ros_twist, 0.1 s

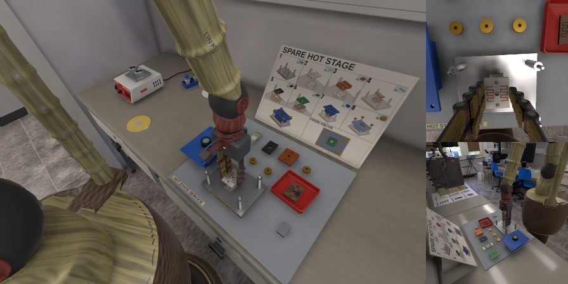R 248 344 84, 0 0 -100, 86 -50 0, 41. Base. Camera 335 0 615, -25 64 -73, 96 25 -10

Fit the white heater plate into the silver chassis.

twist: {linear: {x: 0.003, y: 0.000, z: -0.024}, angular: {x: 0.00, y: 0.00, z: 0.00}}
gripper: {position: 0.037}
cmd_vel: {linear: {x: 0.000, y: 0.000}, angular: {z: 0.00}}
